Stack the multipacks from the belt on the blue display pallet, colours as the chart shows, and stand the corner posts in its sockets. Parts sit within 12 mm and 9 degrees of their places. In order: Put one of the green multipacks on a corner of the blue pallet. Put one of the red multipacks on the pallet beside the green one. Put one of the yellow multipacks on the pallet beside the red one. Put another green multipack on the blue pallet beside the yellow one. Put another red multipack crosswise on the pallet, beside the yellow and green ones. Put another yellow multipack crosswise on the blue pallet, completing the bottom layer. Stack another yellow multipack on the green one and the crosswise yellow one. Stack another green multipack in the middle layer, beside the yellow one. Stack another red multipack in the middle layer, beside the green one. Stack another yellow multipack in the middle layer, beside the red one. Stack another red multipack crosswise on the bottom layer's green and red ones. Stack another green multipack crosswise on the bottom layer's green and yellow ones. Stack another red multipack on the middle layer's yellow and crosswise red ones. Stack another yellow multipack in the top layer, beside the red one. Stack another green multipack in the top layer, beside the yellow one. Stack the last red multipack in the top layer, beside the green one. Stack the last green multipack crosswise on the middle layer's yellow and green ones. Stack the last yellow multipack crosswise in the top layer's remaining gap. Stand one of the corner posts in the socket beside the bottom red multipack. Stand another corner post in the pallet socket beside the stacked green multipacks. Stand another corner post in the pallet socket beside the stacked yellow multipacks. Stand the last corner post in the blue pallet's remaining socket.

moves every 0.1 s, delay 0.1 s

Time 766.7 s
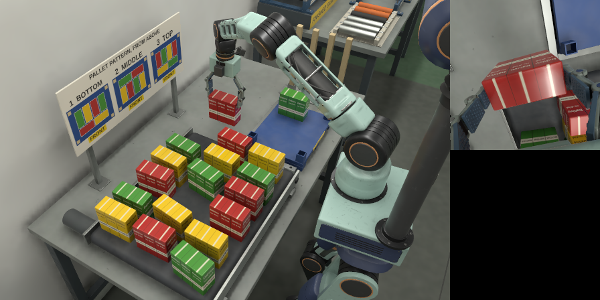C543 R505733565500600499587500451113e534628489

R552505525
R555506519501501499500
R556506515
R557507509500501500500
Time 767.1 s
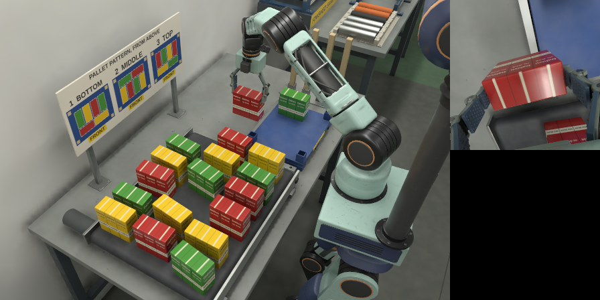C543 R528737575500600500587500450113e542628497

R558508504
R558509499
R555508496
R541507495500501499500
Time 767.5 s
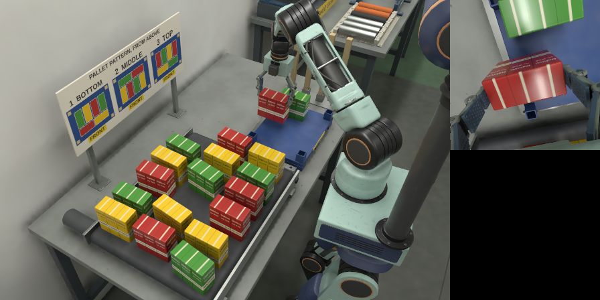C543 R553741577499600500587500450113e551625502

R527506495
R512503496
hold
hold
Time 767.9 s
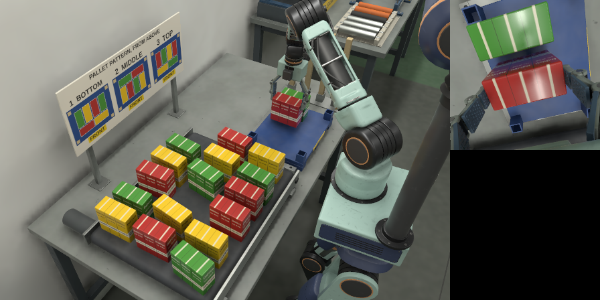C543 R563744575500600500586500449113e556623504

R502503505
R505508509
R505510508
R503510504501500501500
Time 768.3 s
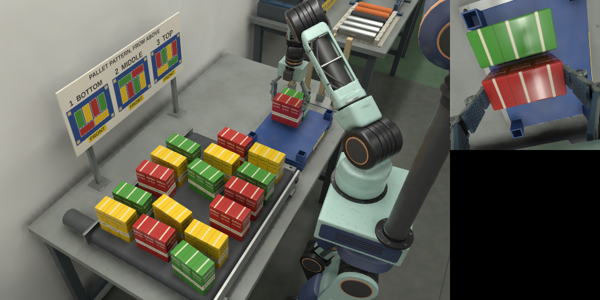C543 R564747577500600499586499449113e557626506

R501506502
R500504500500500500510
hold
hold
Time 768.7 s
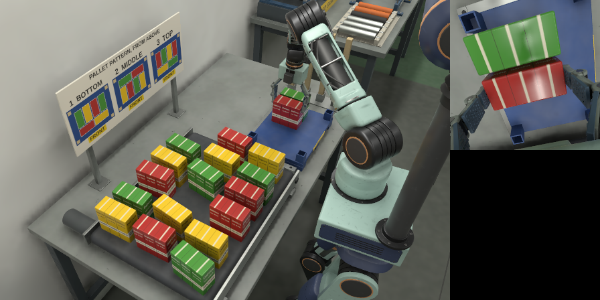C543 R565750578500600499586500449116e557628508

hold
R500499499
R500489499
R499478499
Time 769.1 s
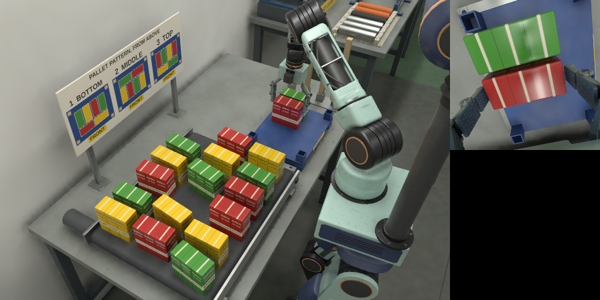C543 R565750578500600500586500449124e557628508

R492473495
R482473490
R467477481
R454483472
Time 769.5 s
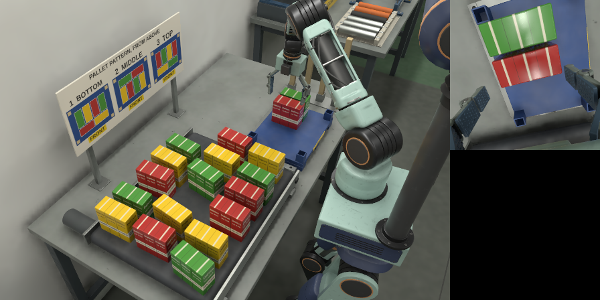C543 R559738575500600500586500449124e556621503

R448488468
R448491466e476490469
R450494465
R450495465
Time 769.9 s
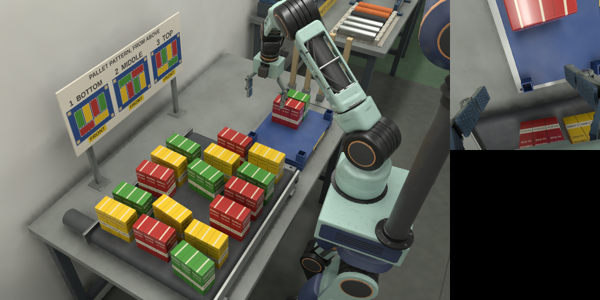C543 R537733560500600500586500449124e547615489

R449496464499499500500
R450497462
R452497462
R453497461
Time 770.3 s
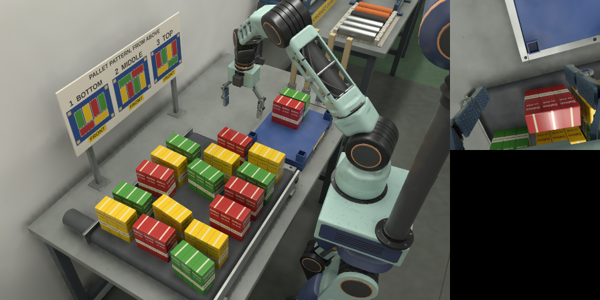C543 R516731544501600500587500450124e539613477

R453498460
R453498459500499501500
R454498459
R454499457
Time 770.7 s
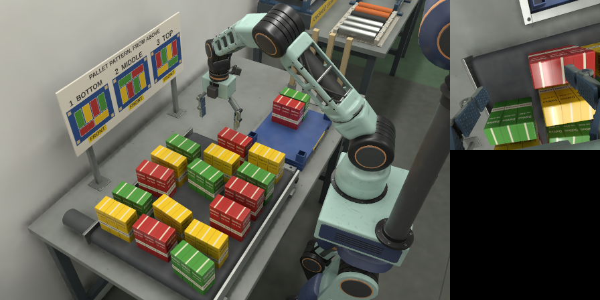C543 R495730526500600500587500450124e533612465

R455500457
R457499457
R457499456e486509474
R458500455499499500500
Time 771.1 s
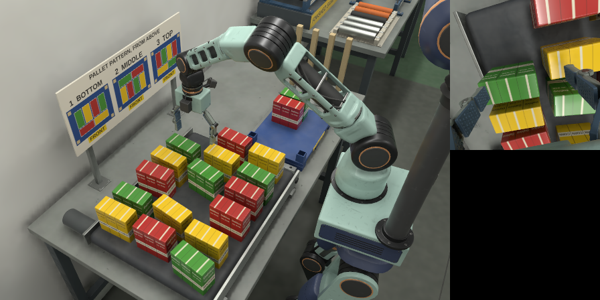C543 R476730507500600500587500451124e528614454

R457500453
R459500453
R459499452
R460500451
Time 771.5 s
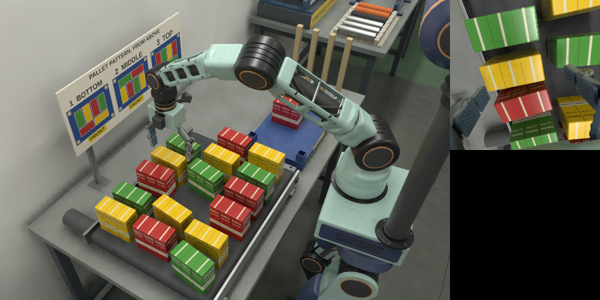C543 R458730487501600500587499451124e522619443

R461501451
R461501450500499501500
R462501450
R465501450
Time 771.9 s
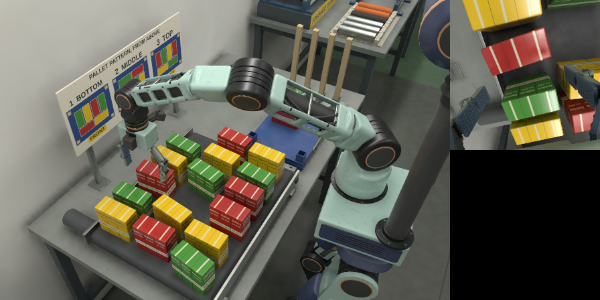C543 R441730465501600500588499452124e517627434

R465502448
R467503450
R475505461499499500500
R484505474
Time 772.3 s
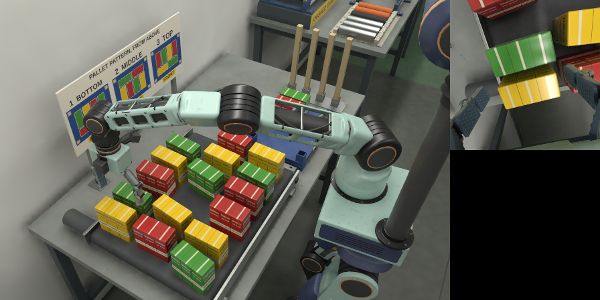C543 R427731443501600500588499452124e512639428

R492503487
hold
R500500500
hold
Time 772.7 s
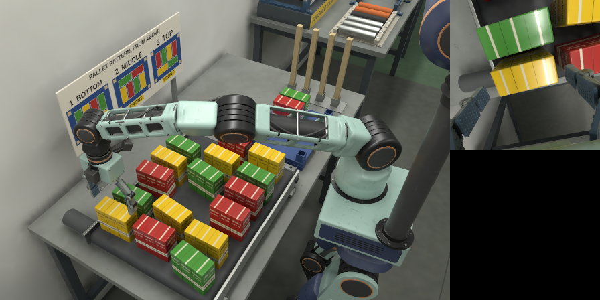C543 R424732438501600500588499452124e509646428

R500502500
R499509500
R499516499
R499518500
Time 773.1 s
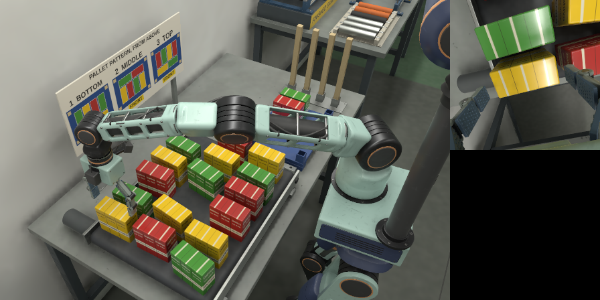C543 R424735438501600499588499452124e509646428

R500516500
R500511500
R500506500500500501476
R500502500
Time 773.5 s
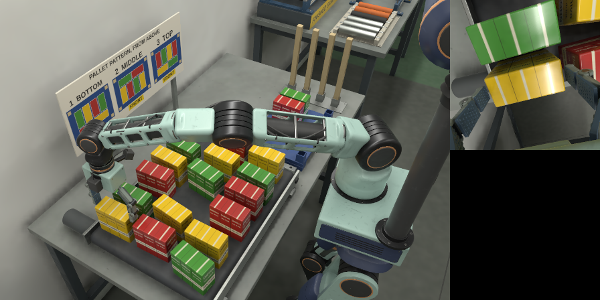C543 R424741438501600499588499452124e508650428

hold
hold
R499498500
R499488500
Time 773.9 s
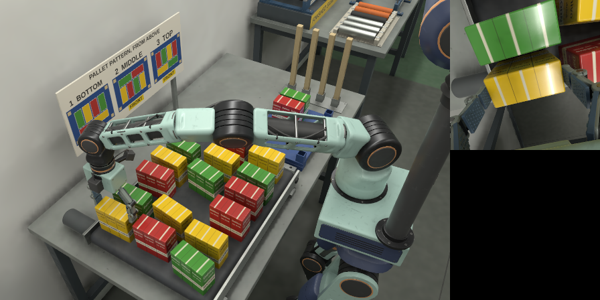C543 R424741438500600499588500452114e508649428

R500474500
R500452500
R501437500
R502433504
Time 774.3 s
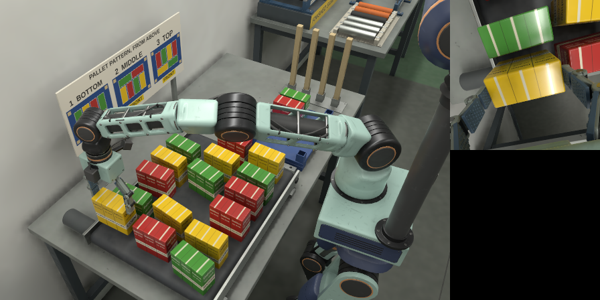C543 R424727438500600499588500452113e510644428

R506435509e507480506
R513441520e511474506
R521449530500501500500
R529462541
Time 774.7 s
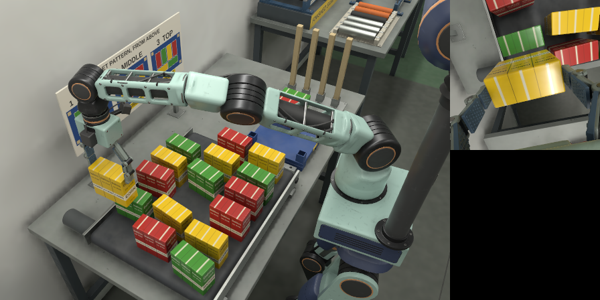C543 R428701444500600499588500452113e514634430

R534473547
R538483550
R540489551
R541495549
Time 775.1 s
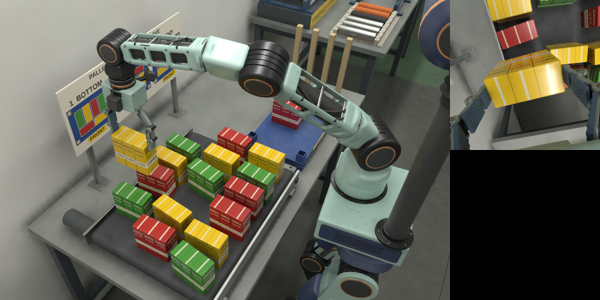C543 R443692464500600499587500452113e524617434

R542499549
R543502547501501499500
R544504547
R544506545
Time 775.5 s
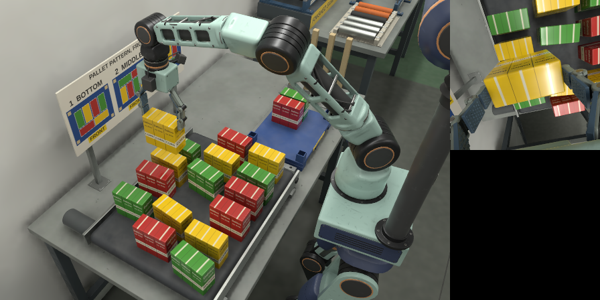C543 R461693486500600500587500451113e533607440

R544508544
R545509543500501500500e511492514
R546510543
R545511541
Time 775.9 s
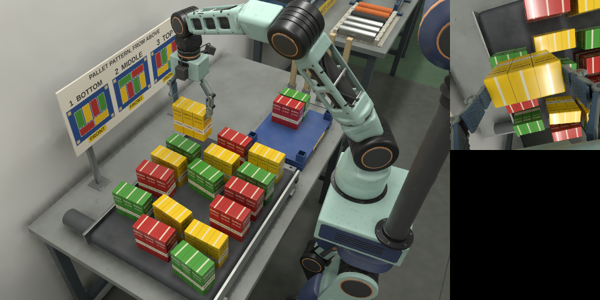C543 R480697506499600500587501451113e540602446

R547512541
R547513539
R548514538500501499500
R548515537
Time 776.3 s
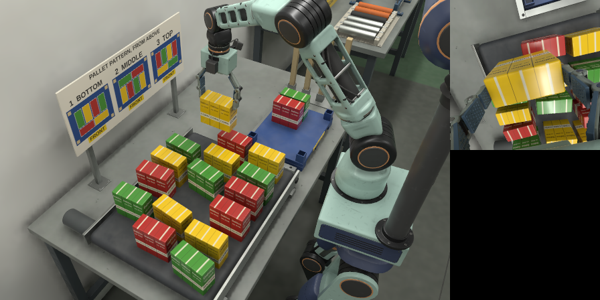C543 R500704523499600499587500451113e544600455

R548516537
R550518536
R551519535
R550521533
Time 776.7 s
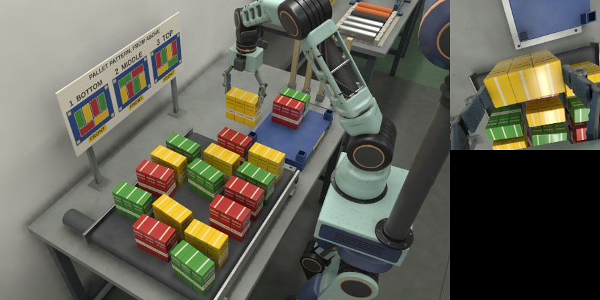C543 R521712540500600499587500450113e547601465

R549523531
R548526530501501500500
R547528528
R545535524
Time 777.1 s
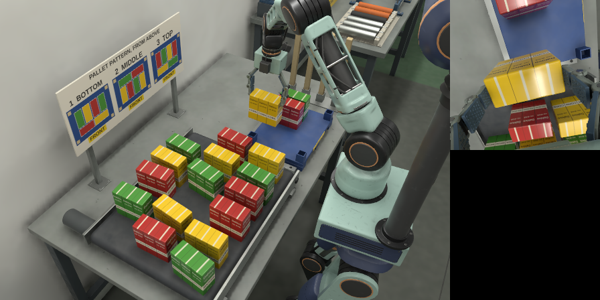C543 R542724554499600499586500450113e550605479

R537539520
R524536513e498522525
R512526506e495517516
R504513501e497508507
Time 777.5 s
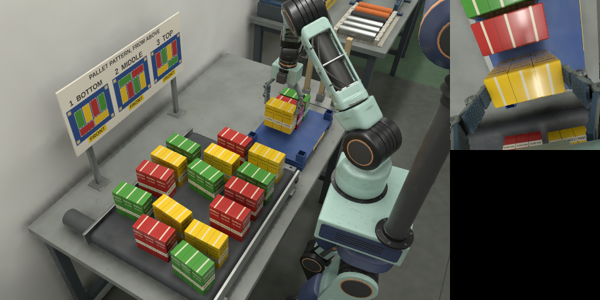C543 R556741561499600499586501449113e552614493

Re499501501
hold
hold
R503503504
